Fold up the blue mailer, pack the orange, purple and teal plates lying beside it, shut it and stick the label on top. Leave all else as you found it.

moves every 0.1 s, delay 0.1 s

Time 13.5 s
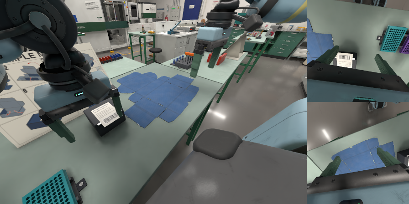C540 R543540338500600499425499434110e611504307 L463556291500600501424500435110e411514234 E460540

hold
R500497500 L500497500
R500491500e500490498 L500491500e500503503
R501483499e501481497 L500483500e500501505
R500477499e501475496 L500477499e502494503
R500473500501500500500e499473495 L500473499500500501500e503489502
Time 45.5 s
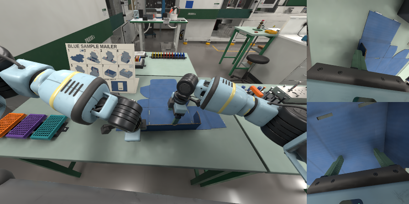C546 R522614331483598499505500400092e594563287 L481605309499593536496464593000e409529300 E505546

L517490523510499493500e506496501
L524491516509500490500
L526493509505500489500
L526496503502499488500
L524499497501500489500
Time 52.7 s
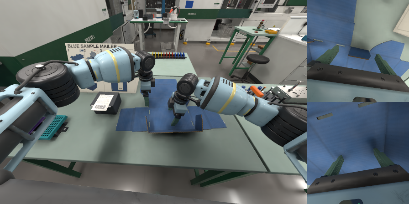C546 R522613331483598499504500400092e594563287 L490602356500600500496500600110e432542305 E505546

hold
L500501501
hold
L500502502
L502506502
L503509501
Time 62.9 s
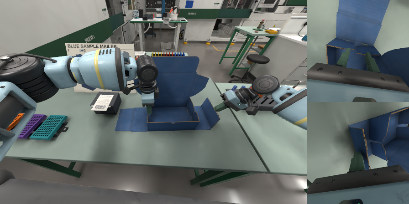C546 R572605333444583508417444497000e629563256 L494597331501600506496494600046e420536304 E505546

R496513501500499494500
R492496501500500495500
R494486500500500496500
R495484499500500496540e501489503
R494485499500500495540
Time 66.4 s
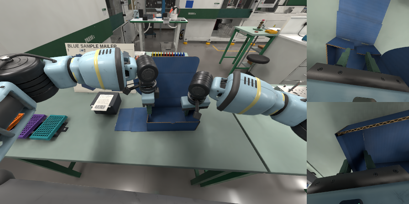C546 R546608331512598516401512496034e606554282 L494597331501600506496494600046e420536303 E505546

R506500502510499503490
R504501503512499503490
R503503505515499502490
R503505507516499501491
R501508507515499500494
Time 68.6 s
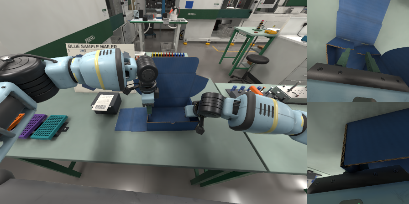C546 R548612334502588548400505496012e616559274 L494597332501600506496494600047e420537304 E505546

R501523504
R501525504
hold
hold
R501520503502500499490 L499498501496500501500
R500514502502500501500 L500485502494501501500
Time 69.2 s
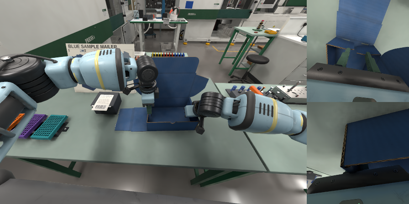C546 R548612334502588547400504495011e616559274 L493597332501600505496495600047e420537304 E505546

R500509502501500501495 L505482501496501500500
R500504501501500501495 L508488498498500500500
R500503501501500501495 L502493496499498500500
R502503501 L492494494500494500460
R514503502 L481499495501485499460
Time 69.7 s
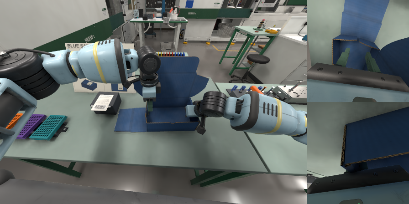C546 R547612332498589546400500496009e617560272 L494590330500600500494500600048e422534303 E505546

R527503502 L473504498501476499460e471497493
R533503501e520495480 L470507499501470499472e470498492
R534503501e519494479 L469508500502467500500e471500491
R534503502e518495479 L470511500502465499500e473502491
R532503502 L471515500502463499500
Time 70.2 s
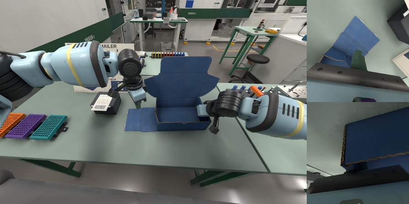C546 R562612333498589546400500496009e625557265 L479592329501600505446496584000e408533299 E505546

R521506501 L474519500502463499500
R509508501 L479523500501463499500
L485528500501464499500
L491529501502466499500e496511499
L495526501502469500500e501508501
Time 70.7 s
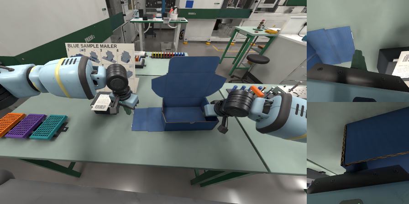C546 R568612333498589545400500497009e629556260 L468604328499600509405496530000e397537295 E505546

L497522501501473499500e501508501
L499517501501483499500
R503508501502499499500 L499512501501493500500
L501510500500498500500
L501510500
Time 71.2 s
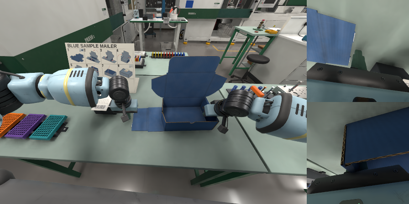C546 R568612333498589545400500496009e629556260 L466613328497599511400497497000e397541296 E505546

hold
hold
L504504499500500501500
L509503498
L513503498500500500500
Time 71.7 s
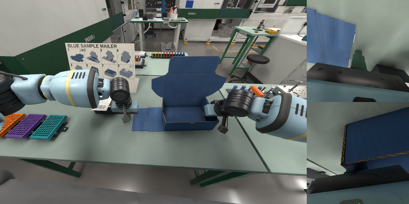C546 R568612334498589545400500496009e629556260 L467614328496599511400496496000e398542296 E505546

L515503499
L511501500
L506499500
L505496500500500495500
L506491501500500490500
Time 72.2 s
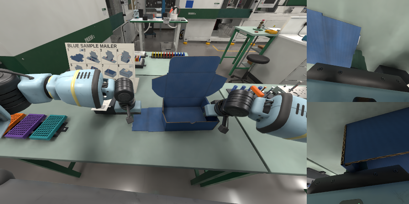C546 R569611333499589545400500496009e629556260 L470614328496599511400496495000e401542298 E505546

L507488500500501486500
L508485500501501482500
L510483501501500480500
L513482501501500479500e475504484
L516482501501501479500e482504487
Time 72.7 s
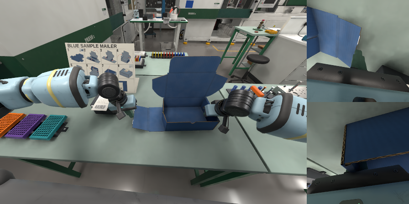C546 R569612333499589545400500496009e629556259 L472607328524596512403525495000e390544291 E505546

L519483501501501480500
L523485501500500482500
L526488502500500485500
L526494502501500489500
L525503502501500493500
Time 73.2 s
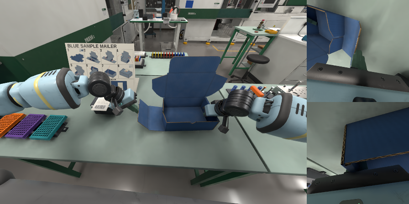C546 R569612334499589545400500496009e629556260 L483599328553584513416554496000e384548287 E505546

L517516501500500498500
L508526501500500501500
L502530501500500504500e508507505
L501527500499501506500
L504512500499501506500
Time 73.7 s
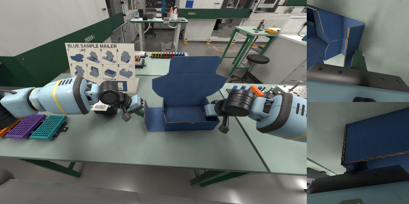C546 R569612333499590544400500496009e629556259 L488609328553584513416554496000e388552290 E505546

L507496500500500505500
L508487500500500504500
L507484499500500505540
L508485498500500505540
L509484498500500504540
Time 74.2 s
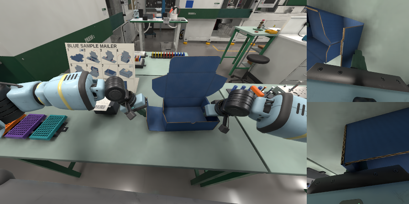C546 R569612333498590544400500495009e629556259 L490605328544589513411545496004e393549293 E505546

L512486497499501504540
L515488498500501504540
L519491498500500500540e515492507
L522493498500500495535
L524497503501500487500
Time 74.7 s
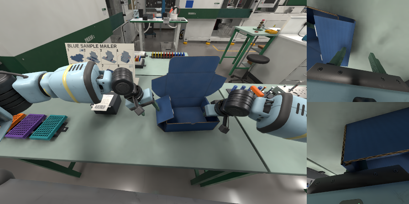C546 R569612333498590544400500494009e629556259 L497599327542590513410542496077e400544297 E505546

L526500509502500482500
L525497509503499489500
L525493505503498500462
L526492502504498507500
L523495501504497510500e534482512
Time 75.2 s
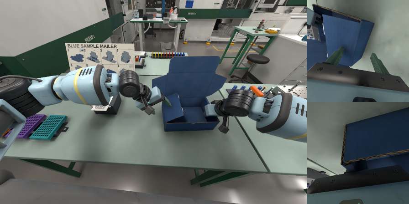C546 R569612334498590544400500495009e629556259 L511596330554582518417555497074e405548299 E505546

L514499501502498507500
hold
hold
hold
hold
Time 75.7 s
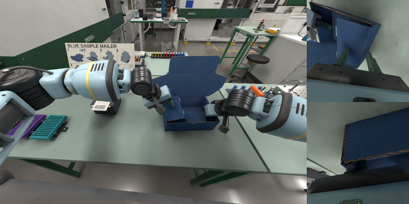C546 R569612333498590544400500496009e629556260 L516595330547586521413549496052e414543302 E505546

L507502500497501505500
L513504499494502511514
L512508499494502515500
L507513499495501517500
L502515500496501518500
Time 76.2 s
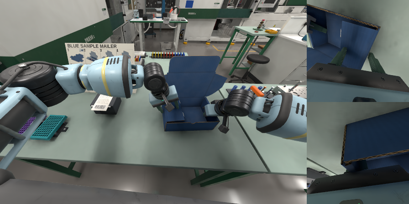C546 R569612333498590544400500496009e629556260 L519597330532594514406533495066e424541304 E505546

L499517501498501519495
L497517501499500519500e534494499
L495514501500500518487e532494498
L493511500499500517500e529496497
L493510500499500515492
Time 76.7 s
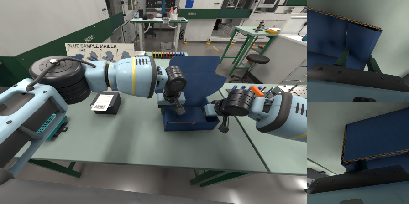C546 R569612334498590544400500495009e629556260 L517604329499599510400499495051e443538305 E505546

L492507500502500510494
L493507500504501504490
L493505500506501501500
L494502501508501500479
L495499501509501498500
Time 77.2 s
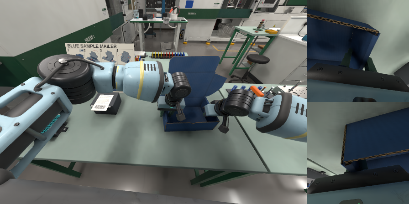C546 R569612333498590544400500495009e629556260 L514607329487598517401488495031e447537304 E505546

L495499501510500498490
L497500503513500498490
R501508501503502500535 L498502506516501499490
R501506502 L498505507516501501491
R500504501 L499508507515500502493e508497499
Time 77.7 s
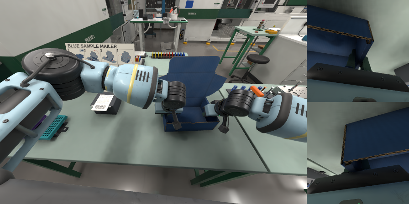C546 R569612334498589545400500495024e629556260 L512607330494592539400495495012e442534305 E505546

R500501501 L500511506510500502494e510500499
R500499501 L500512505504500503495e510502499
R500499502 L500513505501499504495e508506500
L499513504501498504495e508506500
hold
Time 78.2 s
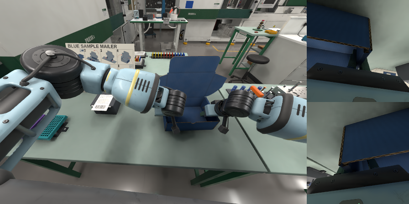C546 R569611334499589546400501496044e629556260 L513607332495587550400497496009e443532304 E505546

L498512503500499504500
hold
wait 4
R501500501
hold
hold
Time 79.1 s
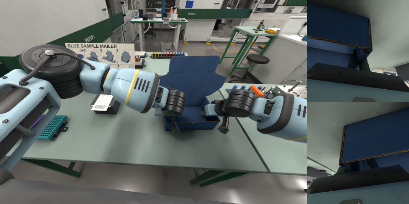C546 R569610334499588547400500496044e629556259 L513607332495587550400497496009e443533304 E505546

R500501502
hold
R500491502497499500500 L498514503500499504509
R500473501493498500500 L498518503
R501459500489499499500 L499519502500499504509
R501453497484500499500 L499517500
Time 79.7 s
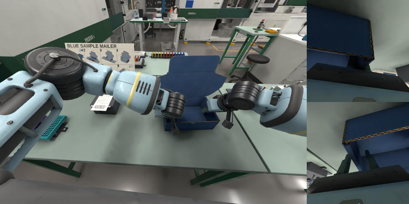C546 R569602333498591541400500494044e629553260 L512610332494586550400495495012e443534304 E505546

R505456492484500500500e493475511 L499518500
R514466489 L499521500500500502509
R521480489 L499521501
R521491493 L499520502
R515497498
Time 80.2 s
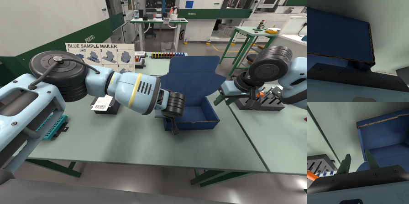C546 R575584328499597526400500494044e629543261 L513612332494588547400495495012e444536305 E505546

hold
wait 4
R501502503
hold
hold
R501501502
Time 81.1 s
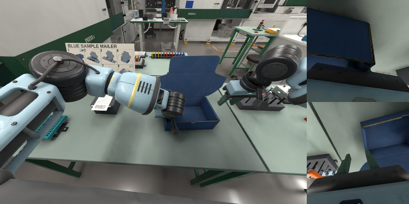C546 R578583328499597526400500494044e631543259 L513612332493588546400495495012e444536305 E505546

hold
hold
L499522503
L499524502
L499525503
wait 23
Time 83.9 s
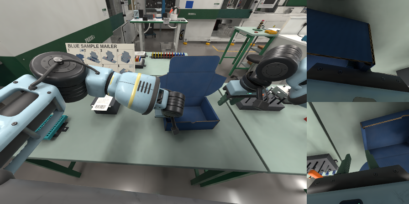C546 R578583328499597526400500494044e631543259 L513612332494589545400495496012e444536305 E505546

hold
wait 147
L499519503504499501490
L500514502503499499500
L500508502503500498500
L498504501502501499495
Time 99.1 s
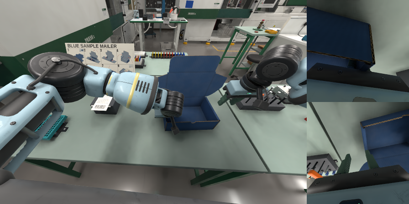C546 R578583328499597526400500494044e631543258 L513612331496590544400498494009e442536305 E505546

L487503501502501499495e487495500
L473503500502501500495
L467503499
L466504499
L466503500501500500500e470497498
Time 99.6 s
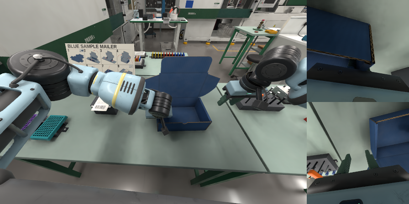C546 R578584328499597526400500494044e631543258 L502612331498590545400500495009e433535305 E505546

L469503499e473497497
L480503499e482497497
L492502501502501500535e496500499
L499501501
L500496500500500500500
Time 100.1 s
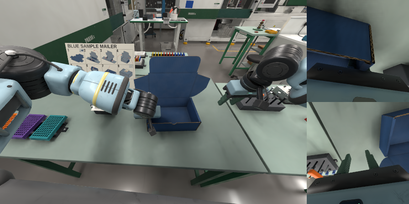C546 R578583327499597525400500494044e631542258 L492611330498589545400500496016e422532303 E505546

L500480501498500500500
L500462502495500500500
Re500500499 L500452499488500499500e492475493
R500501500499498500500 L498451494483500499540e490476492
R496501500499490500500e500497500 L481458490487500499540e476480489
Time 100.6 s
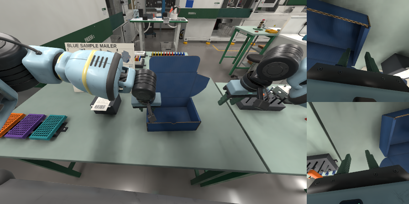C546 R578583328499597526400500494044e631544258 L491595330498595532400500495051e418526301 E505546

R491502498499481500500 L460470486493501500540
R486497497499474501500 L445481489497501500531
R483500496498471501540 L437495493497501500500
R481499496499470502500 L436501495496501500500e444509471
R479500495499468502500 L436504494495501500500e449508467
